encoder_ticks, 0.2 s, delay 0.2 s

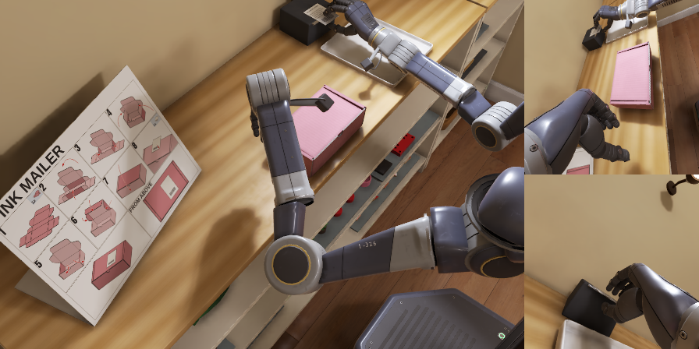R joints 29 32 -17 56 -29 15 39, 735 -364 878, 88 -8 -47, 47 -4 88, 22, tips 15 28 124, 21 66 126, 4 65 126, -13 66 122, -27 68 109. L joints 34 72 -63 81 75 -85 -17, 547 124 933, -8 11 -99, -55 82 14, 38, tips 15 9 121, 20 -41 121, 4 -46 123, -12 -51 122, -28 -53 110. Torso joints 512. Base. Camera 87 763 1816, 38 -49 -79, -78 -63 1
2376,2417,1851,2689,1715,2217,2492,22,15,28,124,21,66,126,4,65,126,-13,66,122,-27,68,109,2437,2870,1336,2968,2905,1082,1852,38,15,9,121,20,-41,121,4,-46,123,-12,-51,122,-28,-53,110,512,0,0,2048

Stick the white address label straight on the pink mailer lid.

2375,2418,1853,2688,1716,2217,2491,11,15,33,124,21,59,126,4,58,126,-13,58,122,-27,63,109,2437,2870,1336,2968,2905,1082,1852,38,15,10,121,20,-42,122,4,-46,123,-12,-51,122,-28,-53,110,512,0,0,2048
